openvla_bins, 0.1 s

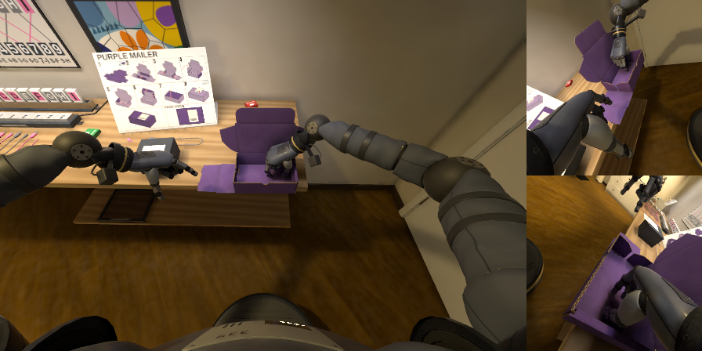R 49 -1 694, 1 61 79, -100 0 1, 15, tips 15 25 124, 15 67 125, 7 44 75, -10 40 66, -22 39 60. L -246 26 561, 17 67 72, -74 58 -36, 63, tips 18 4 125, 16 -106 123, 6 -42 73, -10 -39 64, -21 -38 58. Base. Head 0 52. Camera 1362, 0 -62 -79

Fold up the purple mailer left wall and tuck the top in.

128 128 128 128 128 128 63 128 128 128 128 130 128 128 128 128 128 128 128 128 128 128 128 128 128 128 128 128 191 128 128 128 128 128 128 128 128 128 128 128 128 128 128 128 128 128 128 128 128
